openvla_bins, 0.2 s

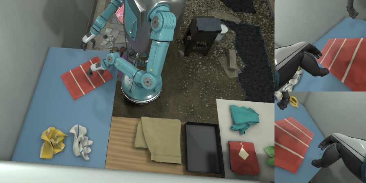R -364 -330 1314, -16 47 87, -88 33 -34, 52, tips 15 14 124, 21 81 126, 4 80 126. L -285 -127 1226, -17 42 89, 97 -6 22, 52, tips 15 -13 124, 21 -80 125, 4 -80 126. Base. Camera 1213, 2 -40 -92

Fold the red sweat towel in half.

138 132 132 128 142 148 143 128 128 128 128 128 128 128 128 128 119 137 130 129 139 138 144 128 128 128 128 128 128 128 128 128 128 128 128
